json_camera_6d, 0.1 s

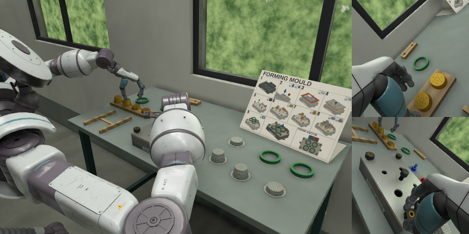R 5 110 1055, 1 89 46, 19 -45 87, 16, tips 21 39 153, 36 74 154, 8 76 154. L -242 -119 1521, 3 90 44, -90 22 -37, 60, tips 21 -18 153, 34 -98 154, 9 -98 154. Base. Camera 1511, -3 -90 -44
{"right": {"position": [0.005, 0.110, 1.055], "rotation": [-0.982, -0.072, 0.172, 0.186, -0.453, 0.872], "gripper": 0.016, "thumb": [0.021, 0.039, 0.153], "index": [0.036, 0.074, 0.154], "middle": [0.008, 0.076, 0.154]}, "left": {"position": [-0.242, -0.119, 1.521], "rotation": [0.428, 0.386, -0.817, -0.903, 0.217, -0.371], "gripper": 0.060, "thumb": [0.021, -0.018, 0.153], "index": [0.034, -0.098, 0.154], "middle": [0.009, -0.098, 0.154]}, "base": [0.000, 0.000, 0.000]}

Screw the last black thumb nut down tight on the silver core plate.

{"right": {"position": [0.005, 0.110, 1.055], "rotation": [-0.982, -0.073, 0.172, 0.186, -0.451, 0.873], "gripper": 0.001, "thumb": [0.026, 0.074, 0.138], "index": [0.030, 0.053, 0.146], "middle": [0.008, 0.059, 0.146]}, "left": {"position": [-0.242, -0.119, 1.521], "rotation": [0.428, 0.386, -0.817, -0.903, 0.216, -0.371], "gripper": 0.060, "thumb": [0.021, -0.018, 0.153], "index": [0.034, -0.097, 0.154], "middle": [0.009, -0.097, 0.154]}, "base": [0.000, 0.000, 0.000]}
